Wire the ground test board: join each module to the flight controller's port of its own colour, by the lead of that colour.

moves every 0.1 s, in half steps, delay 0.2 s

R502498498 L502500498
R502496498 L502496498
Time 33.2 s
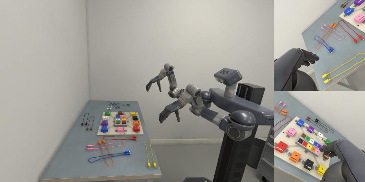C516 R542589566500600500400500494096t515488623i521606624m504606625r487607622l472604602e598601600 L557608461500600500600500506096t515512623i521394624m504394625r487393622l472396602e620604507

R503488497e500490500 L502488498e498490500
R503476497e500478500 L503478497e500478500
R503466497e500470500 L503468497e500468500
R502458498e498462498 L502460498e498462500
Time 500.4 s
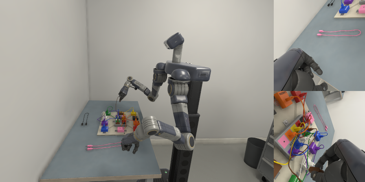C516 R464628605448585493511499401001t517535625i516556625m507545563r490543556l478542551e548618611 L499633416506599512588500452010t514470624i515436625m506456574r490460566l479461560e573623427

R503558503e508510483
R502530500t500515495i502486495
Rt499510497i501491497l500500499
Rt499508498i501493498
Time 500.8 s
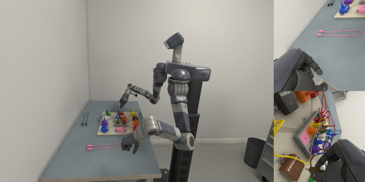C516 R466650609447585494511499401001t517535625i516556625m507545563r490543556l478542551e552622605 L499633416506599512588500452010t514470624i515436625m506456574r490460566l479461560e573623428

hold
Ri501492497l501500501
Rm500500501
hold
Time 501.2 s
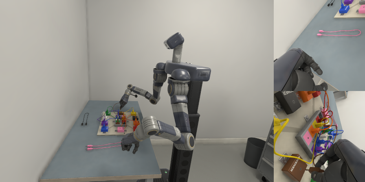C516 R466651609447585494511500401001t516535625i516557626m507545563r490543556l478542550e552622605 L499633416506599512588500452010t514470624i515436625m506456574r490460566l479461560e573623428

R500496498
hold
hold
hold
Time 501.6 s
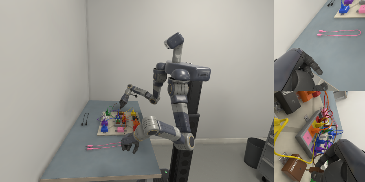C516 R466651609447585494511500401001t516534625i516557625m507545564r490543556l478542551e552622605 L499633416506599512588500452010t514470624i515436625m506456574r490460566l479461560e573623428

R503514503496498499500
R505528505494498499500
R502522502
R498510498498500500500
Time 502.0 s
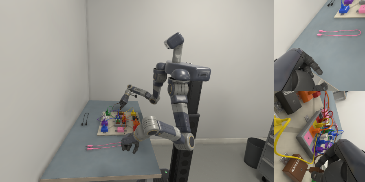C516 R466653609448585492512498401001t516534625i516557625m507545564r490543556l478542551e551622605 L499633416506599512588500452010t514470624i515436625m506456574r490460566l479461560e573623428

R498506498
R498506498
R500508500
R502510500
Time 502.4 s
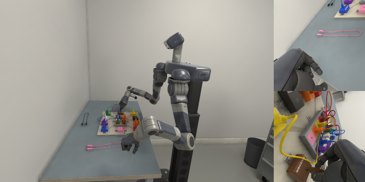C516 R465656609448585491512496401001t516534625i516557625m507545564r490543556l478542551e551622605 L499633416506599512588500452010t514470624i515436625m506456574r490460566l479461560e573623428

R502510500
R502512502t501511497i502490497
R502510502t501512496i502489496m500500499
Rt501514495i502487495
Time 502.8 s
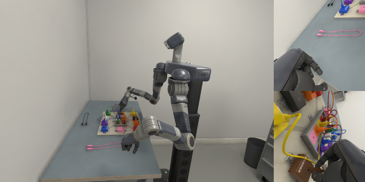C516 R465658609448585491512496401001t515535625i516557625m507545564r490543556l478542551e551622605 L499633416506599512588500452010t514470624i515436625m506456574r490460566l479461560e573623428

Rt502515495i503485495
R502504500t502517494i503483494
Rt502518494i503482493
R502508502t503518493l500500499
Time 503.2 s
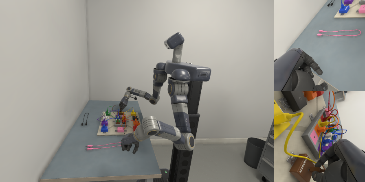C516 R465658609448585491512496401001t515535624i516557625m507545563r490543556l478542551e551622605 L499633416506599512588500452010t514470624i515436625m506456574r490460566l479461560e573623428

R499512504i503482492
R499516506
R499518506
hold
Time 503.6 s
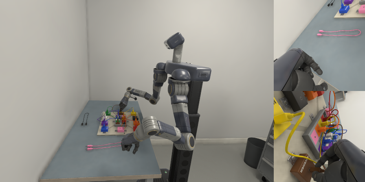C516 R465659609448585491512496401000t515536624i516557625m507545563r490543556l478542551e550622605 L499633416506599512588500452010t514470624i515436625m506456574r490460566l479461560e573623428

hold
hold
hold
Rt505519493i504479491
